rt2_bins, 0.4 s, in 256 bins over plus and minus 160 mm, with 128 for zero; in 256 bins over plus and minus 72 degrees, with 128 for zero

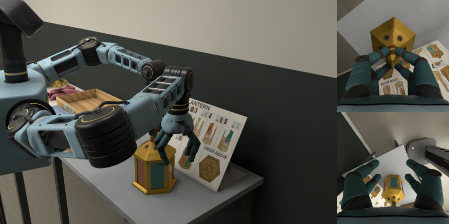R 428 -292 271, 0 0 -100, -98 18 0, 55, tips 18 -36 131, 19 36 131, -19 36 131, -19 -36 131. L 482 -7 228, 0 0 -100, 22 98 0, 10, tips 19 12 131, 19 -14 131, -19 -6 131, -19 8 131. Base. Camera 61 -1004 704, 40 84 -35, 90 -43 1

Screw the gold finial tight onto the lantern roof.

0 128 128 128 128 128 128 127 128 128 128 128 128 128 128 128 128 128 128 128 128 127 128 128 128 41 254 127 106 113 128 158 100 128 157 97 128 98 98 128 128 128
